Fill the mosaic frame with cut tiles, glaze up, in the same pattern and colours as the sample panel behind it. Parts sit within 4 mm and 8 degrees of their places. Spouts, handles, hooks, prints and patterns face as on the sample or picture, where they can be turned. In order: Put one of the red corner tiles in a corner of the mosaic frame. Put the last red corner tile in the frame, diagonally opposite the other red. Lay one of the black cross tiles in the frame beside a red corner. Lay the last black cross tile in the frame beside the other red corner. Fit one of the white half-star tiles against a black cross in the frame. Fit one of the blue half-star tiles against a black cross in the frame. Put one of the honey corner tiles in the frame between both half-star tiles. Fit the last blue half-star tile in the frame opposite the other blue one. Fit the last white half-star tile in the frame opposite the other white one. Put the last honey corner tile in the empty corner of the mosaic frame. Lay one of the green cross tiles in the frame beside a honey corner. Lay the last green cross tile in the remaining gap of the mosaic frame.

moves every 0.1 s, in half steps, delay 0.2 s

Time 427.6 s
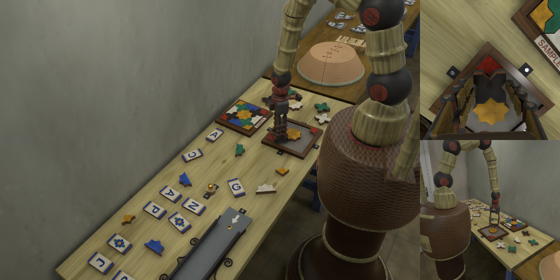C542 R554766554500600500485500599058e573597532

R501498498
R502500496
R502504496
R502510496
R501514498
R501516498
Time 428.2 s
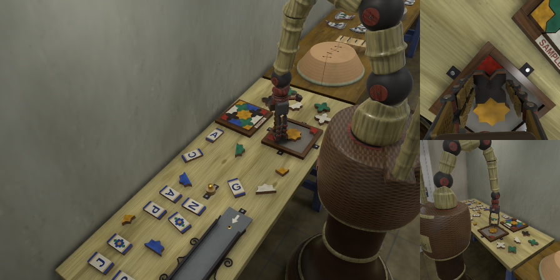C542 R554767554500600500485500599058e573598532

R501512498
R502506496
R504502497
hold
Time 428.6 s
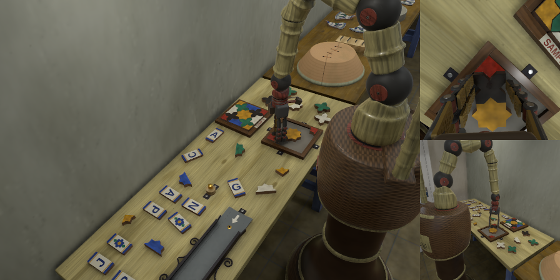C542 R554771554500600500485500599058e572601534

R501498498
hold
hold
hold
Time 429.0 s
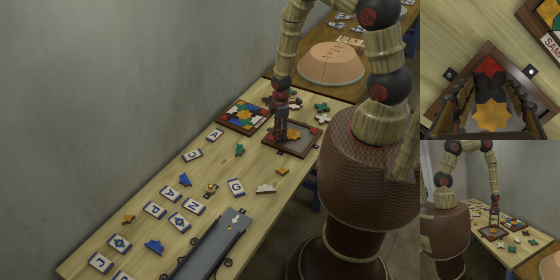C542 R554772554500600500486500599058e571602534

R501498498500500500510
R502498496500500500508
hold
hold
R501498498
